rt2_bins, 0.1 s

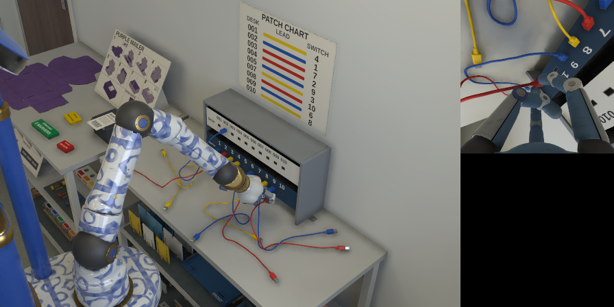R 631 55 114, 65 6 -76, 75 9 65, 19, tips 0 27 100, 12 3 144, -13 4 143. Base. Camera -183 -1025 1291, 43 68 -59, 85 -53 0

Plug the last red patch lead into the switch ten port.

0 136 131 123 128 128 128 247 128 128 128 128 128 128 128 128 128 128 128 128
